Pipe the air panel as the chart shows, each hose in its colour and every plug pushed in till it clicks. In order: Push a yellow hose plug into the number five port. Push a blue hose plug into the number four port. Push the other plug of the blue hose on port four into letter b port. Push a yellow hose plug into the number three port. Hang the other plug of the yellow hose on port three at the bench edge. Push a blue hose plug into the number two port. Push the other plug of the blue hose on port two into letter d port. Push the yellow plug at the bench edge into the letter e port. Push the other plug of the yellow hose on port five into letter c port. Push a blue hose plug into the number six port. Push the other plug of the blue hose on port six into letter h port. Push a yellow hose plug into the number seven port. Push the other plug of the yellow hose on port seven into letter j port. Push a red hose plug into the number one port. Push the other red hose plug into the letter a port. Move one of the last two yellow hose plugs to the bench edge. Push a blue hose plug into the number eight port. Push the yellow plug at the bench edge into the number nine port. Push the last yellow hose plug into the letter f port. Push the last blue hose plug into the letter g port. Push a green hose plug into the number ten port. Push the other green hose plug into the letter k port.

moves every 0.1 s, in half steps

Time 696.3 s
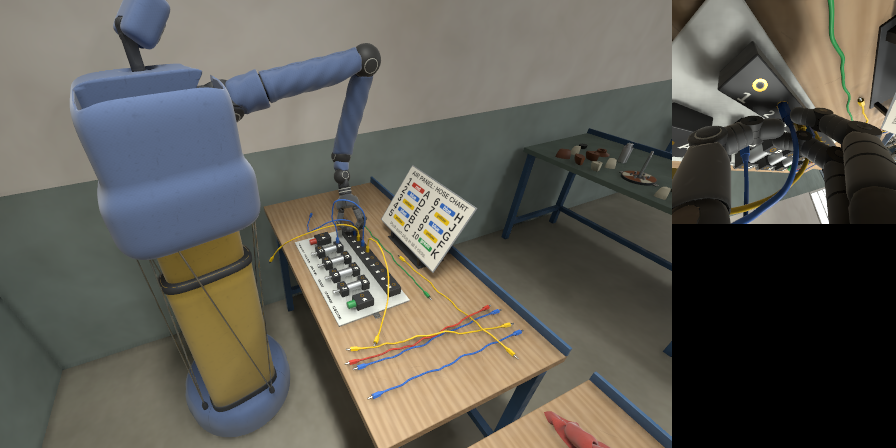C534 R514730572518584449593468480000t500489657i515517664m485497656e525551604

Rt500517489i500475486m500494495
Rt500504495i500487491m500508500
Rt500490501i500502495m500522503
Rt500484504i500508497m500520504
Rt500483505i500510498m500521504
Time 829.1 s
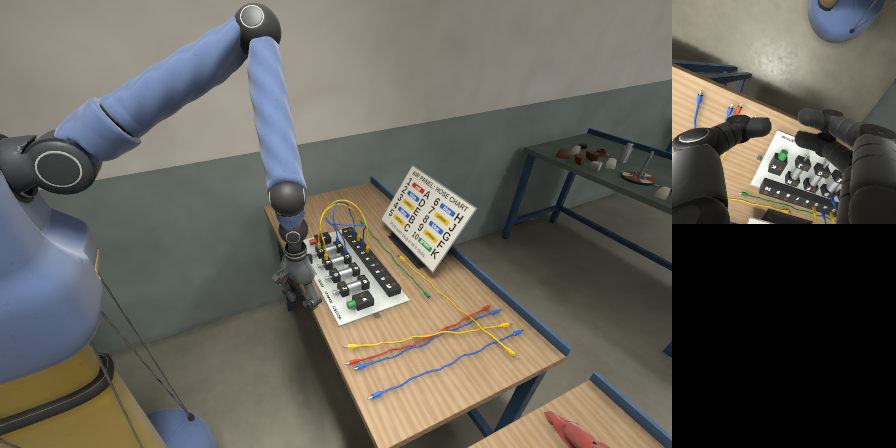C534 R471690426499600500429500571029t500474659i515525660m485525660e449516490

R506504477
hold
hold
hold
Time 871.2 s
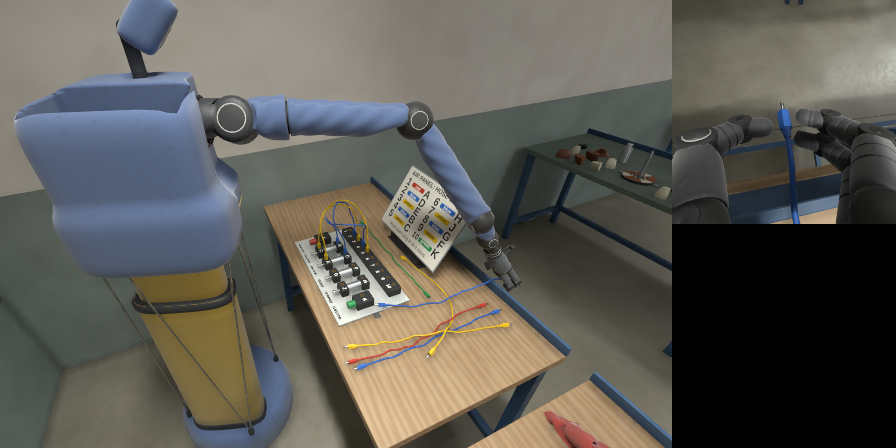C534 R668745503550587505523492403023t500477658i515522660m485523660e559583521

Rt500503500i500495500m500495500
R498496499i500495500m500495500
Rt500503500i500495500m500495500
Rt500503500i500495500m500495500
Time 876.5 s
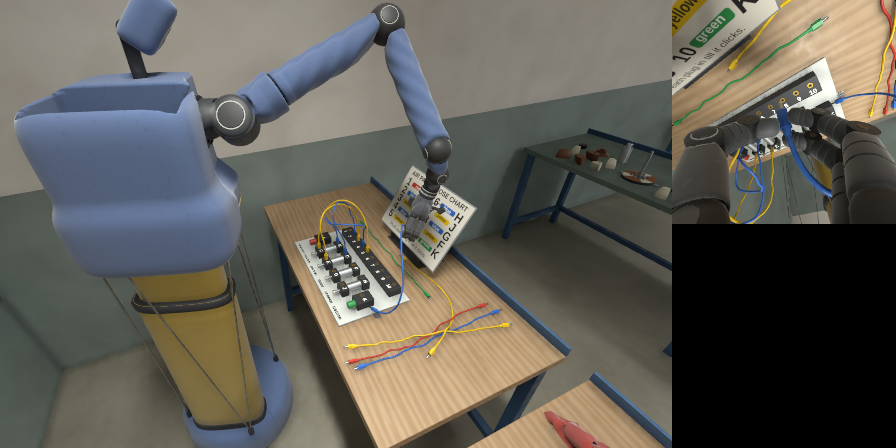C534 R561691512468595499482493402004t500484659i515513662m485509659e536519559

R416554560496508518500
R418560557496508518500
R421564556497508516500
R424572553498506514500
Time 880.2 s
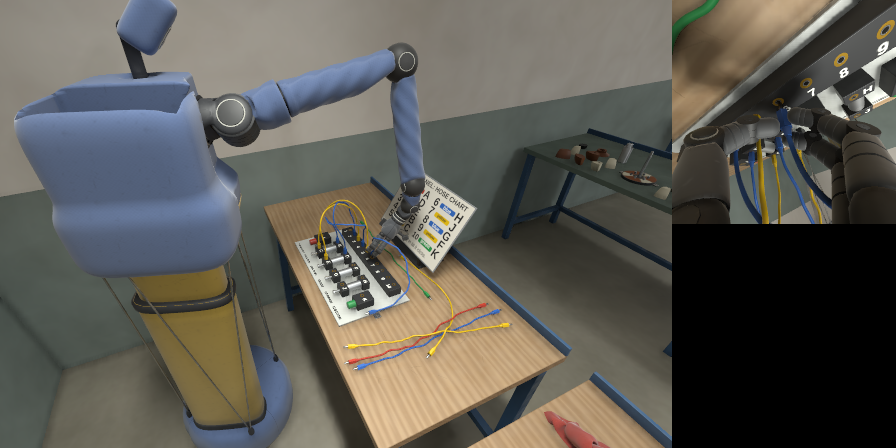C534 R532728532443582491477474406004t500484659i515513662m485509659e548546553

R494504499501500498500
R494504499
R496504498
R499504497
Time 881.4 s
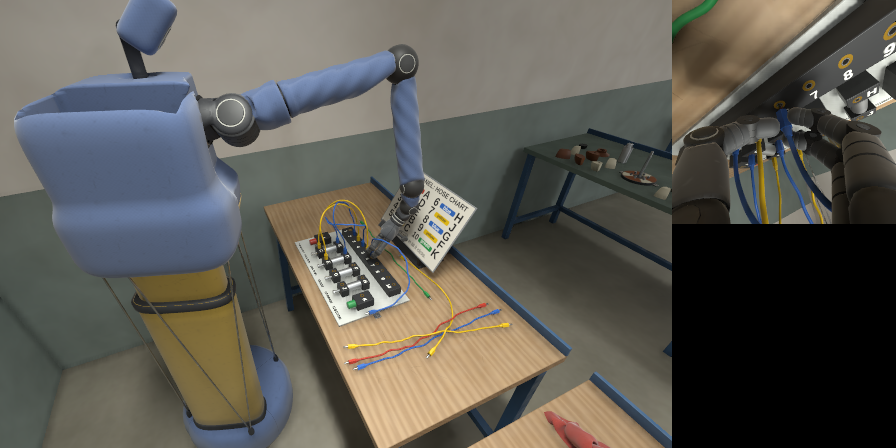C534 R532729532443582492476474406005t500484659i515513662m485509659e549547552

Rt500512494i500488494m500493497
Rt500512493i500487493m500493496
Rt500512493
hold
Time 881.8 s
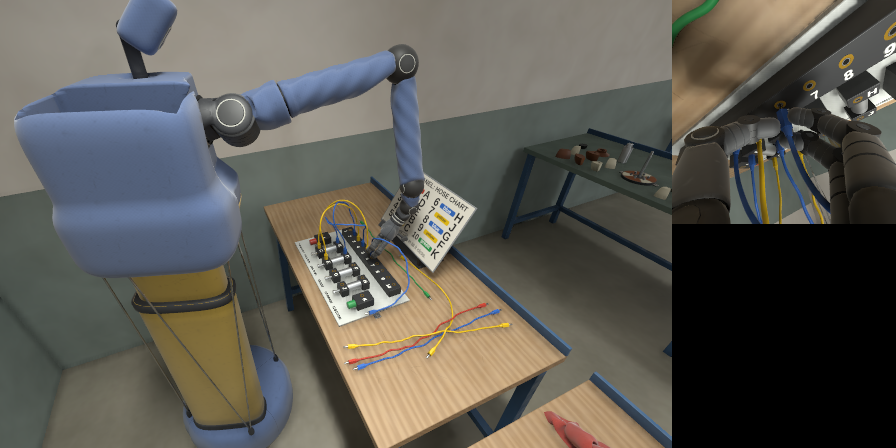C534 R532729533444582492476474406002t500485659i515513662m485505658e549547552

R497500496
R496504498
R495508497
R495510496
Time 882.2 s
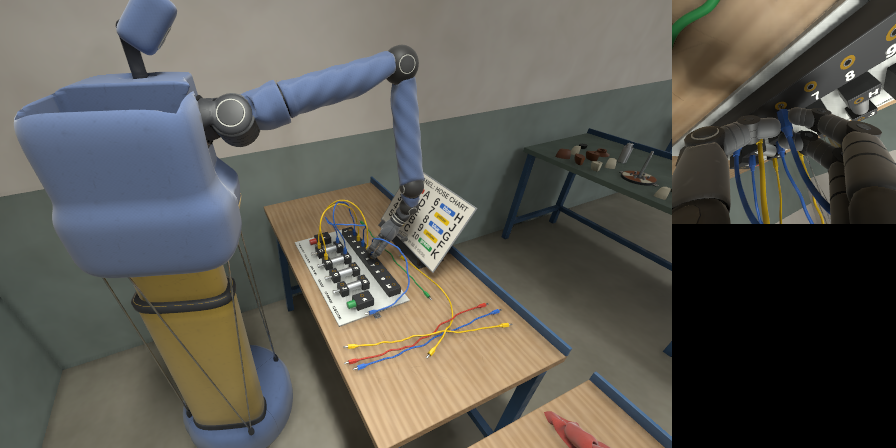C534 R532730533444582492476474406001t500485659i515514662m485504657e549547552

R495510496
hold
hold
hold
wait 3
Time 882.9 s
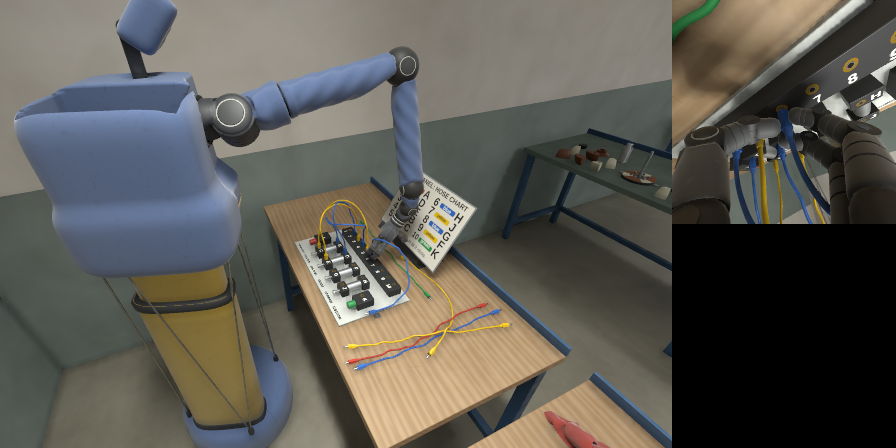C534 R532731533444582492476474406001t500485659i515514662m485504657e549548551

R497500496t500510494i500488494m500499499
R498498499t500504497i500494496m500505501
Rt500497499i500502498m500512503
Rt500495500i500504498m500514503
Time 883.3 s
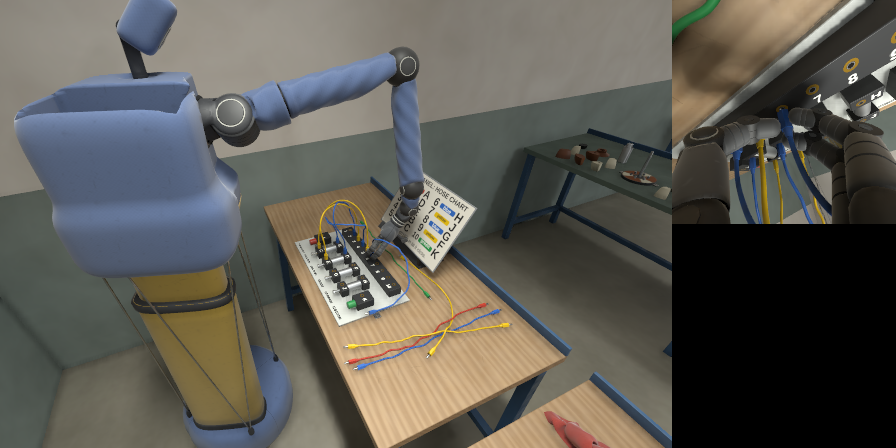C534 R532731533443582492476474406007t500484658i515515660m485511659e550548551

R497490496496498498500t500494501i500505499m500513503
R495482496492496494500m500509502
R494478495490496493500t500499500m500506501
R492478494492498494500
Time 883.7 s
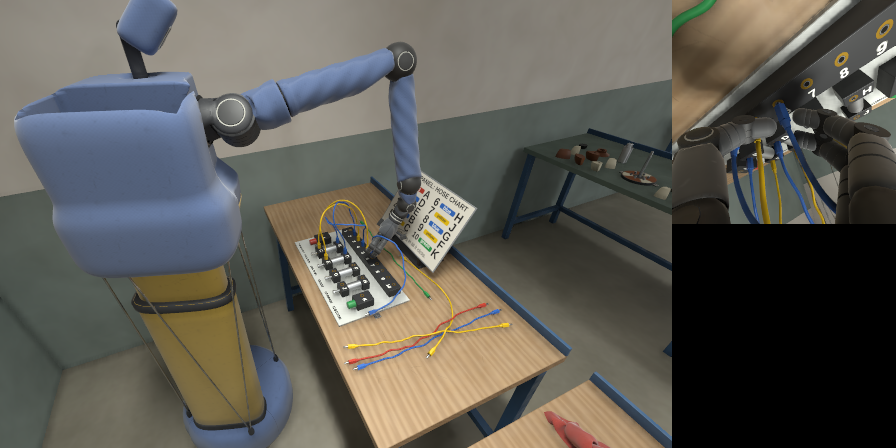C534 R531728532446583486477470407019t500480659i515519660m485522661e548545555

R496486494495498496500i500499500m500501500
Ri500499500
R499498497m500499499
Rm500498499
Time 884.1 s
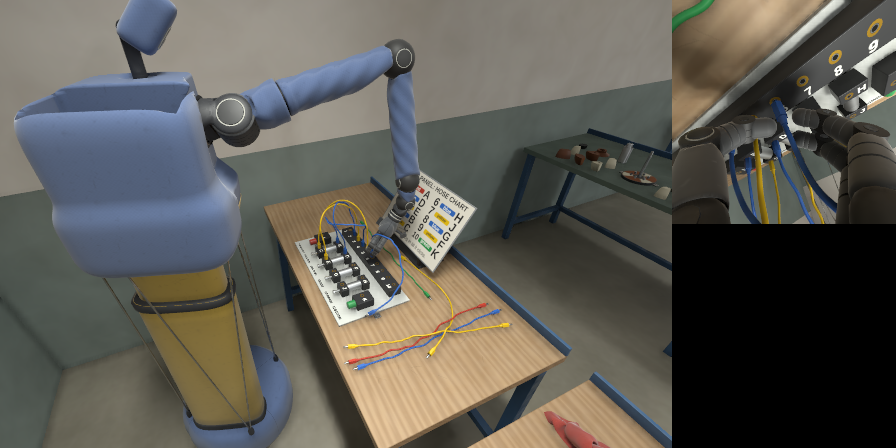C534 R531728532448584485478469408018t500480659i515518660m485522661e547543556

Rm500497499
hold
Rm500498500
R498496499m500498500
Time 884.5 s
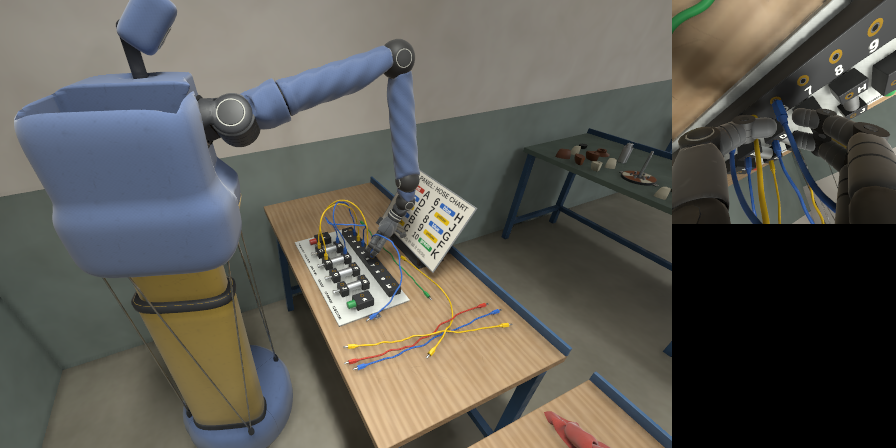C534 R531727532448584485478469408017t500480659i515518660m485519660e546543557

hold
hold
hold
Rt500505500i500495500m500495500
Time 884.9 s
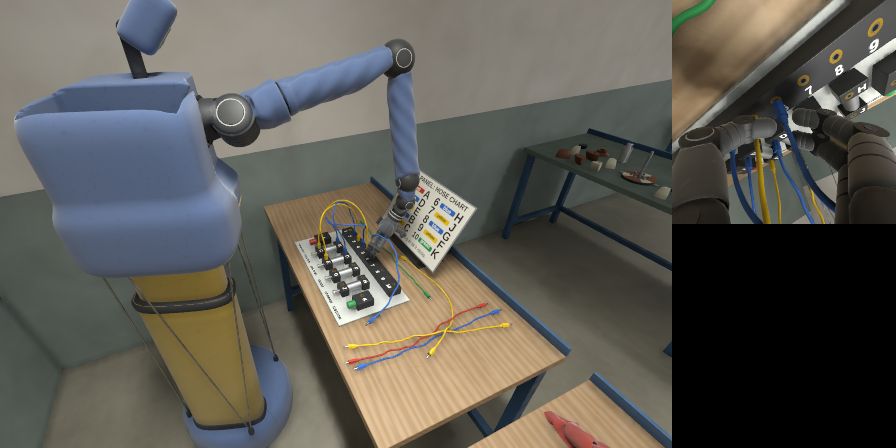C534 R531727532448584485478469408016t500480659i515518660m485518660e546543557

hold
Ri500495500m500495500
Rt500499500i500495500m500495500
Ri500495500m500495500
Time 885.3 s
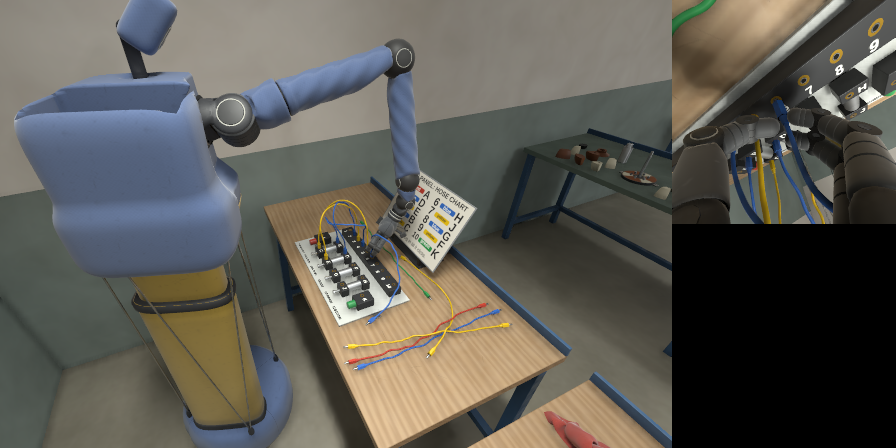C534 R531727532448584485478469408007t500483659i515512660m485511660e546543557

Ri500501500m500495500
Ri500501500m500495500
Rm500495500
Rm500495500
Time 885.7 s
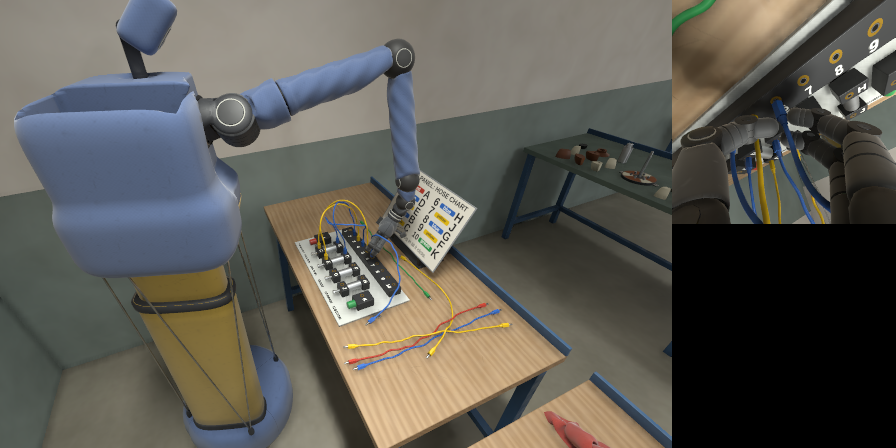C534 R531727532448584485478469408005t500482659i515513660m485506660e546543557

Rt500506497i500496498m500498498
Rt500514493i500489495m500492495
Rt500521487i500483490m500487490
Rt500522485i500481489m500487491
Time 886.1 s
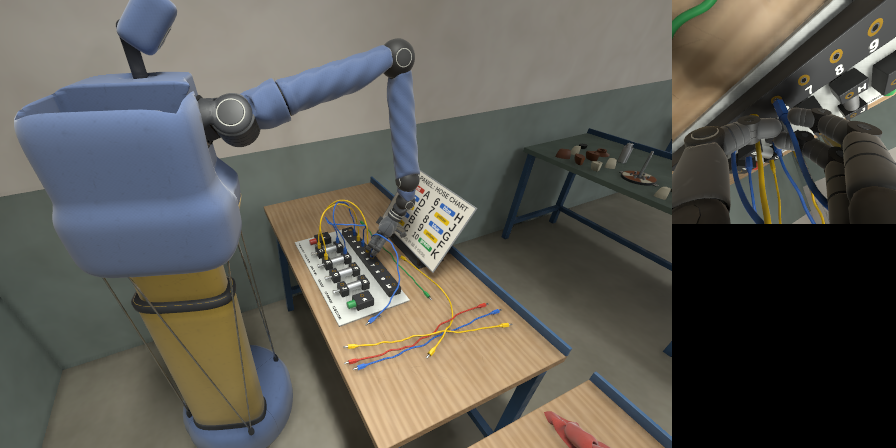C534 R531727532448584485478469408000t500485658i515514661m485498655e546543557

Rt500522485i500479488m500490494
hold
Rt500522485i500478488
R496502498i500477487m500490493
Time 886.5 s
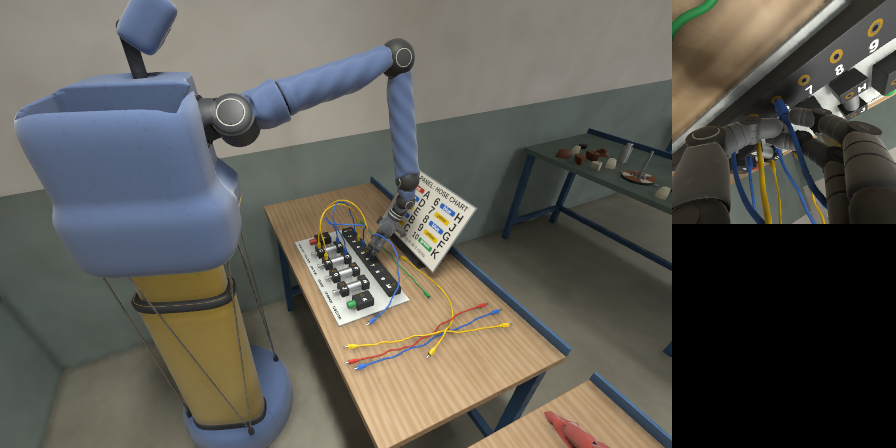C534 R532727532448584485478469408000t500486659i515514661m485497656e546543557

R497506501
R498512504e507524499
R496518503e509528495
R495524502
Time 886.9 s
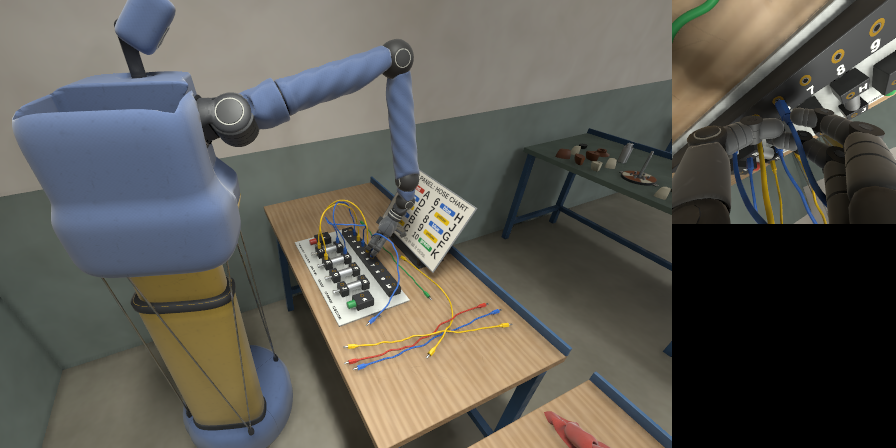C534 R531728533448584484477468408000t500488658i515517660m485497656e546544558

R496530500
R495530497
R495528497502500501500
hold
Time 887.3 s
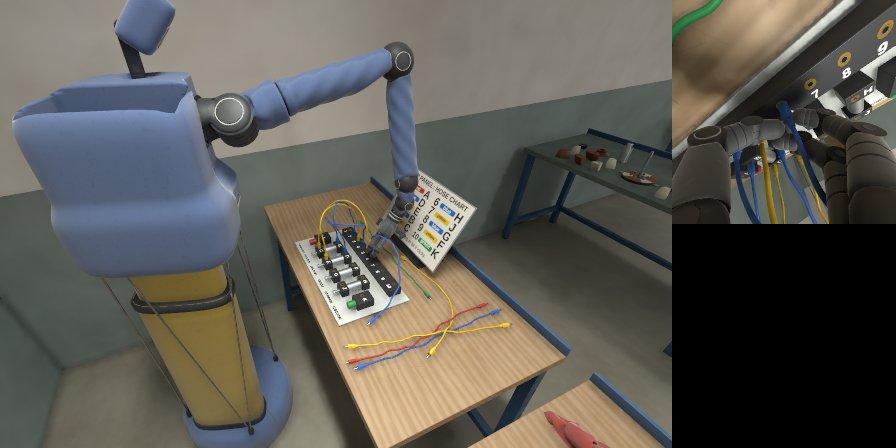C534 R532730534448584484477468408000t500489656i515518661m485497655e547546557

hold
hold
hold
hold
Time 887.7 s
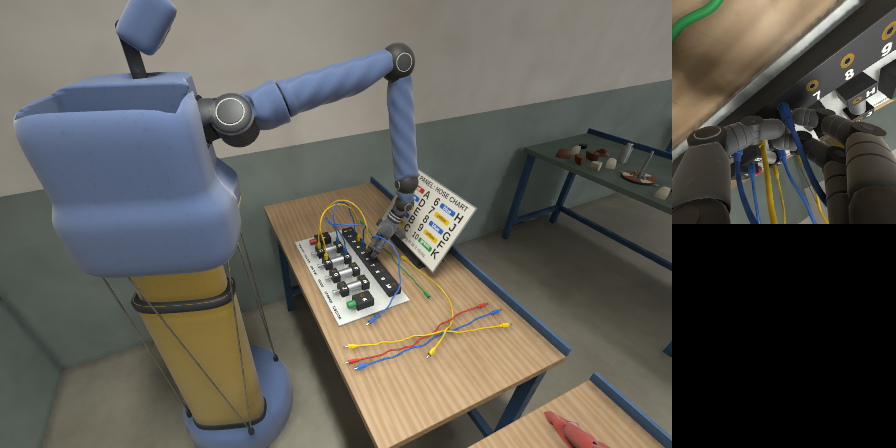C534 R532731534448584484477469408000t500489656i515518661m485497655e547546557

hold
hold
hold
hold
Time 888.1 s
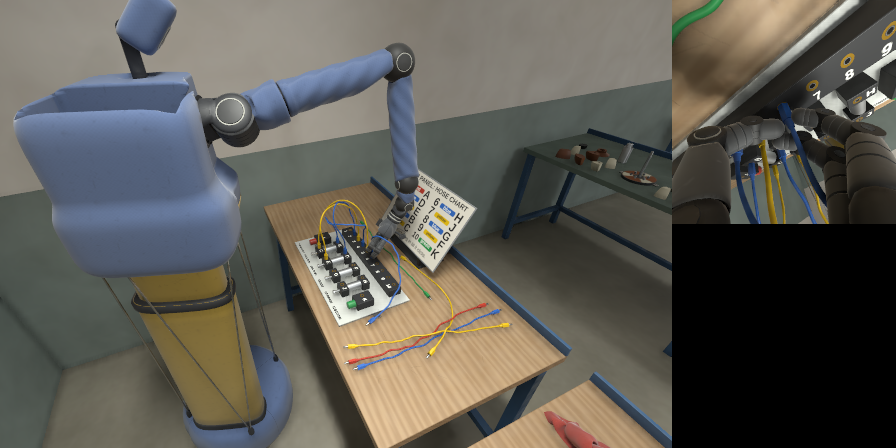C534 R532731534448584484477469408000t500489656i515518661m485497655e547546557

hold
hold
hold
R497502496
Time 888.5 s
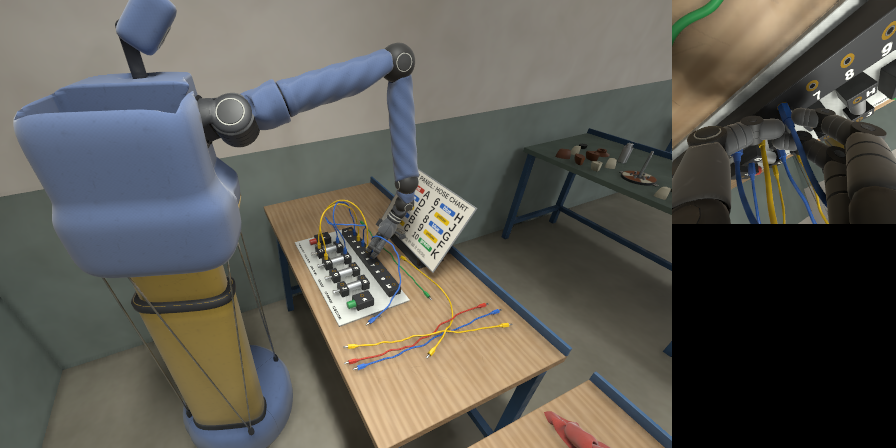C534 R532731534448584484478469408000t500489656i515518661m485497655e547546557

R498496499
R497494501
R497492501
Rt500518488i500476488m500492495
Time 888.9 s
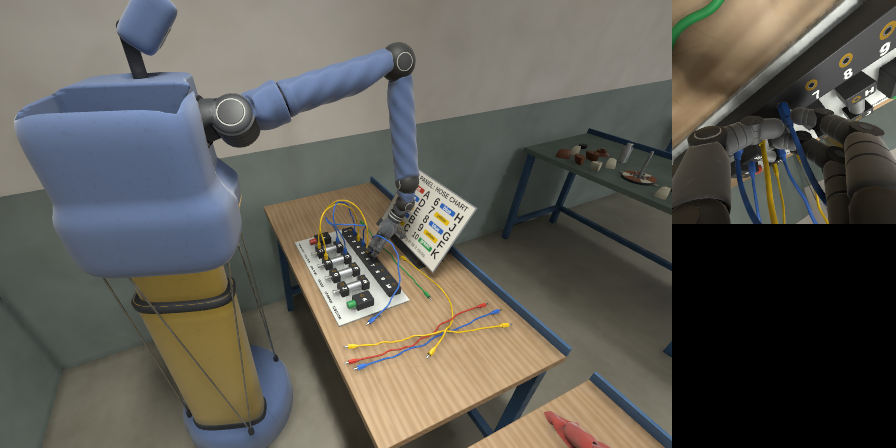C534 R532730534448584484477469408000t500489658i515517662m485496656e547546557

Rt500520486i500474486m500491493
R496502498
R495510497
hold
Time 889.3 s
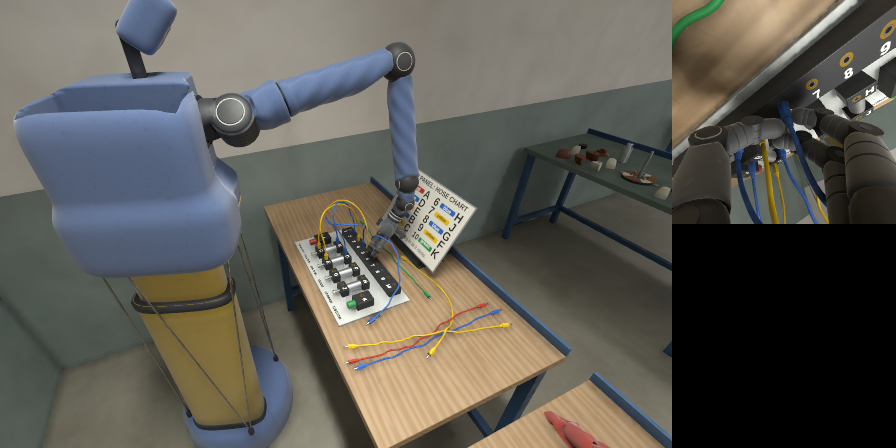C534 R532730534448584484477469408000t500489658i515517662m485497656e547546557

hold
hold
hold
hold
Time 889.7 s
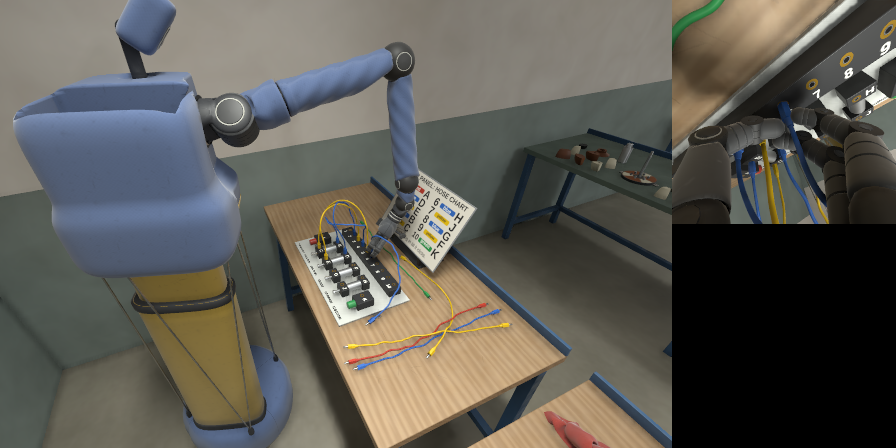C534 R532730534448584484477469408000t500489658i515517662m485497656e547546557

Rt500517488i500477487m500493494
Rt500505495i500488493m500507500
Rt500490501i500503497m500522503
R496508498t500484503i500508498m500520503
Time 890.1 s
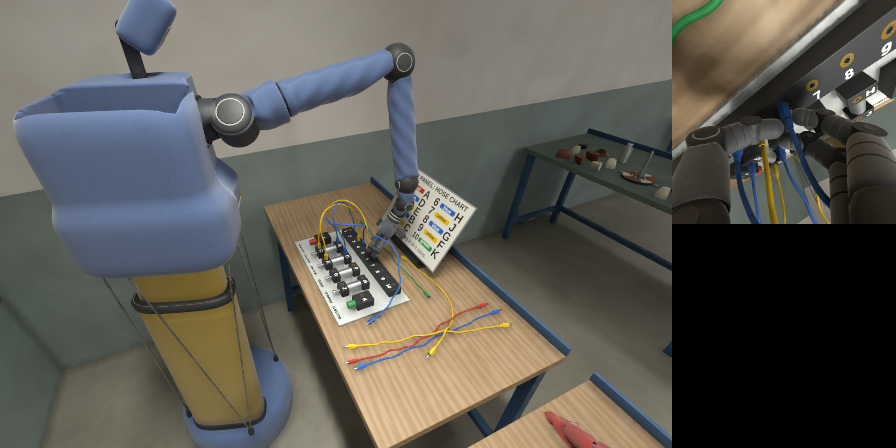C534 R532731534448584484477469408006t500485657i515518660m485509658e547546556

Rt500483503i500509500m500522504
Rt500492501i500508500
Rt500498499i500503500m500507501
Ri500499500m500503500
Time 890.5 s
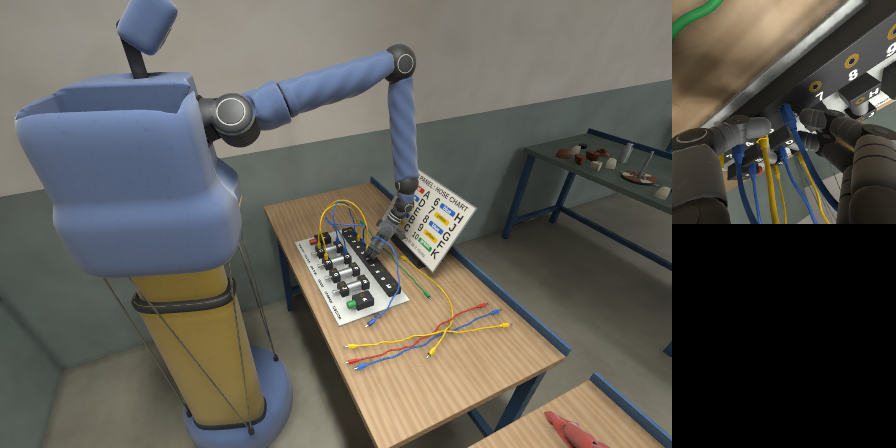C534 R531732534448584484478469408030t500473659i515527660m485525660e548547556

hold
hold
hold
hold
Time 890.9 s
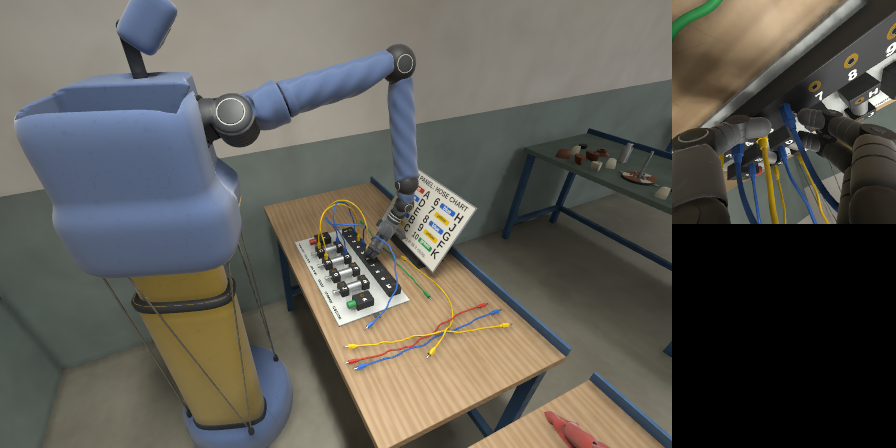C534 R531732534448584484478469408030t500473658i515525660m485526660e548547556

hold
hold
R504490495
R514478493
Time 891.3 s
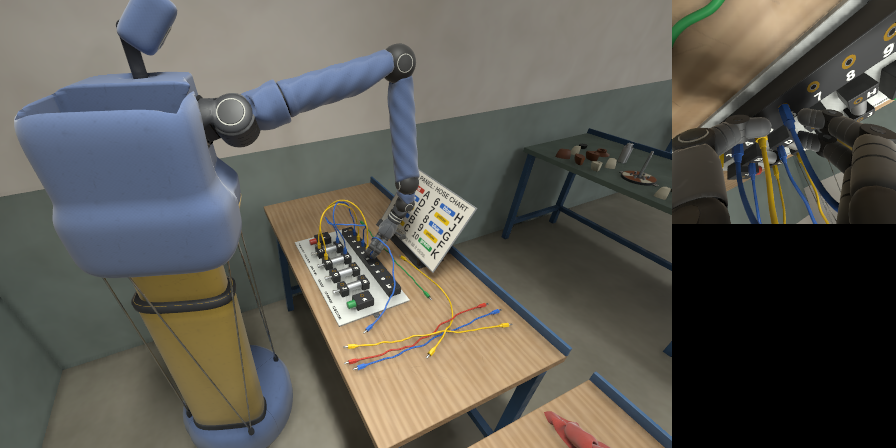C534 R532731534448584484478469408030t500473658i515525660m485526660e547546556

R525462490
R532444488m500499500
R535424486502500496500
R532402488503500493500e468430525
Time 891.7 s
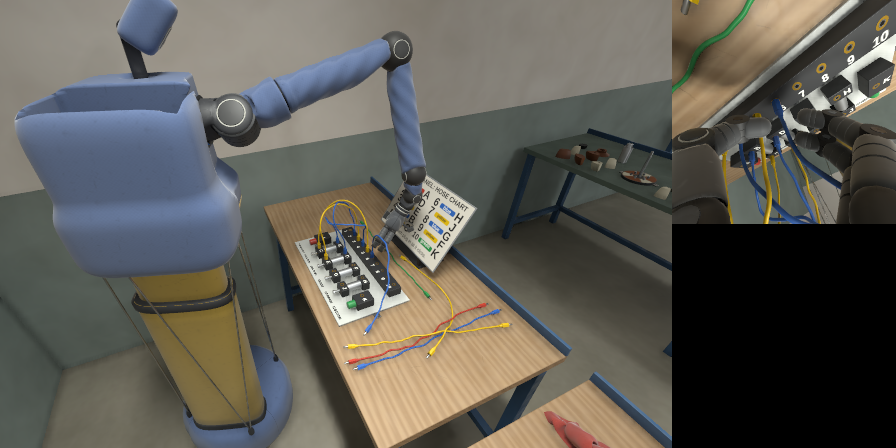C534 R539721532449584485477469408029t500473658i515525660m485525660e544538559

R521390488506500483500
R511388490508500473500
R503392493510500465500
R499394493512500459500
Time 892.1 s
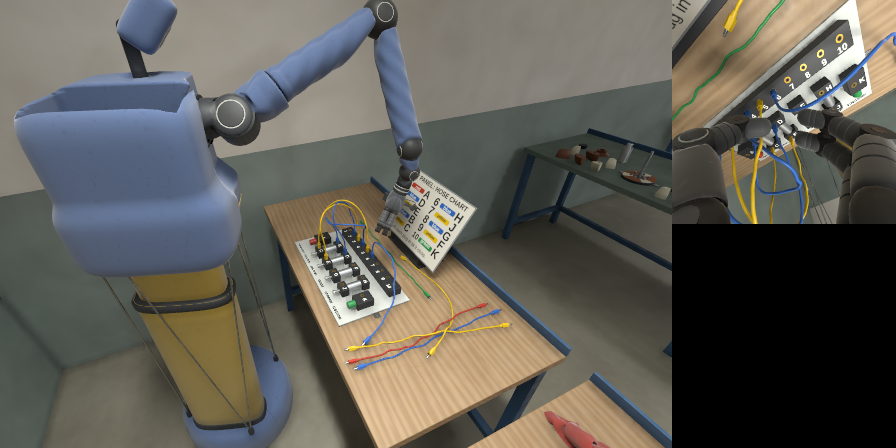C534 R542696530468594491472481406029t500473658i515525660m485525660e531515565

R496394494512500459500e423398519
R494394495512500461500e420404515
R493400497510500465500e425416509
R492414498508500473500e437430502
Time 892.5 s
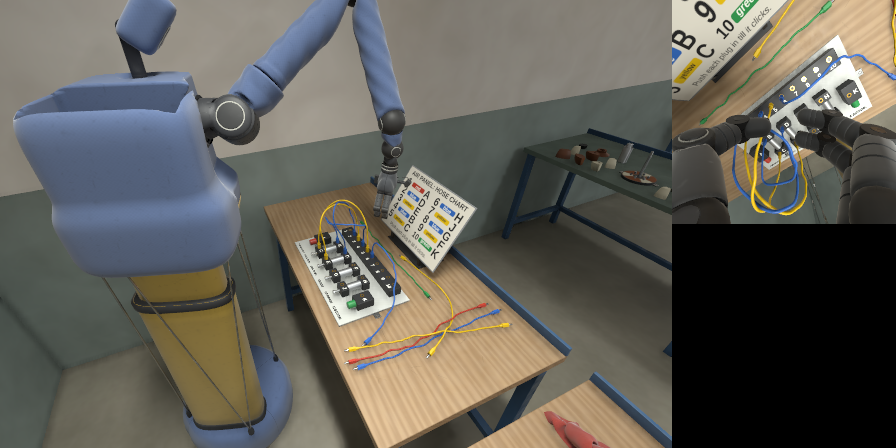C534 R542675530495600499469497405029t500473658i515525660m485525660e513492569

R495432497505500485500e453452500
R496450498e469470501
R499468497501500498500e482484500
hold
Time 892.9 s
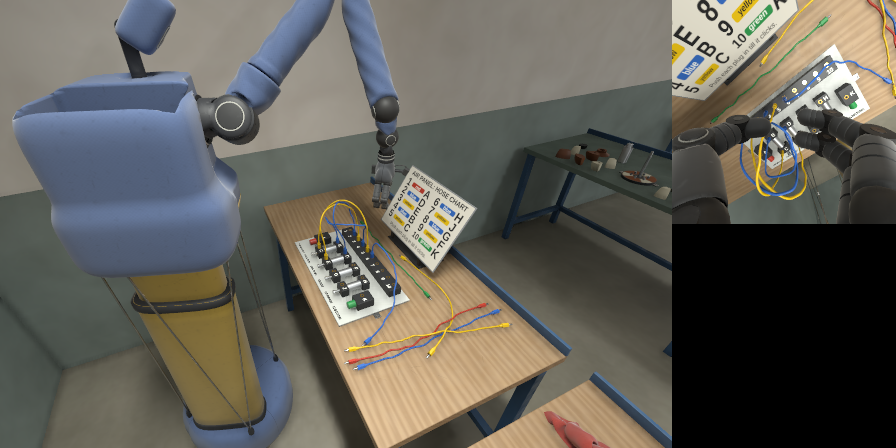C534 R542666530500600501469501405029t500473658i515525660m485525660e504483569

hold
hold
hold
hold
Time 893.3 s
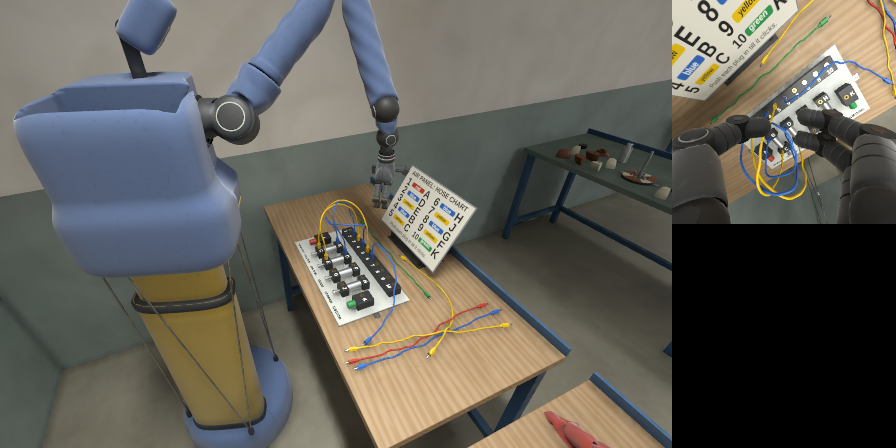C534 R542666530500600500469500405029t500473658i515525660m485525660e504483569

R495496496
hold
hold
hold
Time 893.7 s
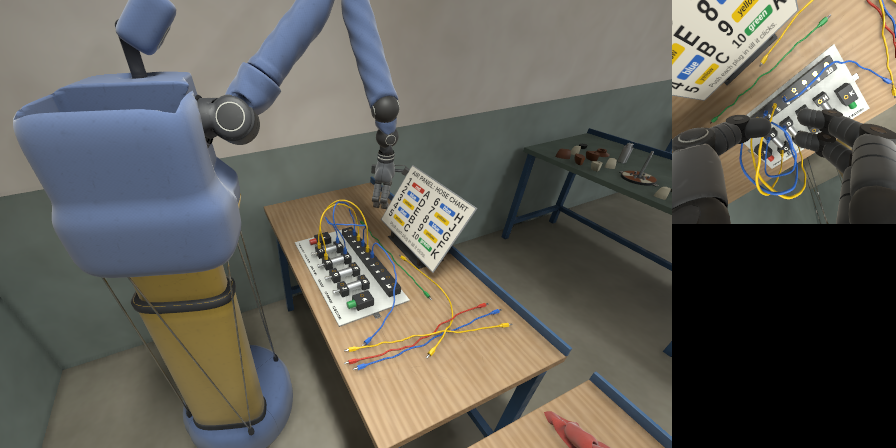C534 R542666530500600500469500405029t500473658i515525660m485525660e504483569

B499502500
R497498496 B495508500
B489517500
B483526500
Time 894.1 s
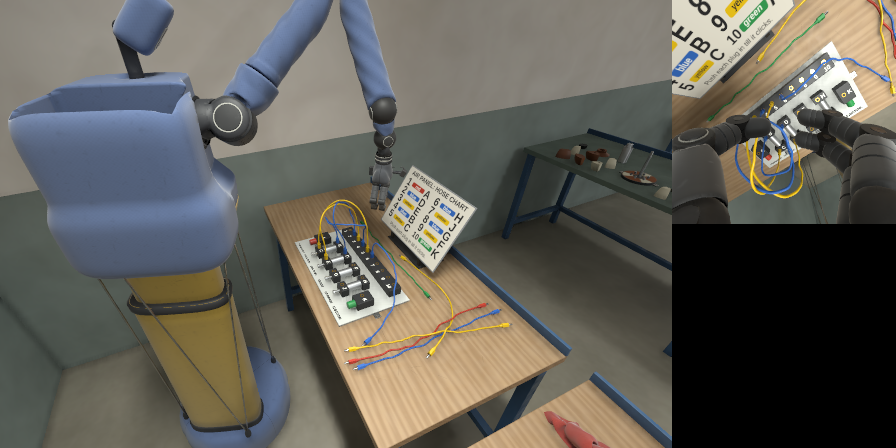C534 R538667527500600500469500405029t500473658i515525660m485525660e501483566

B477535500
B472542500
B469548500
B466553500
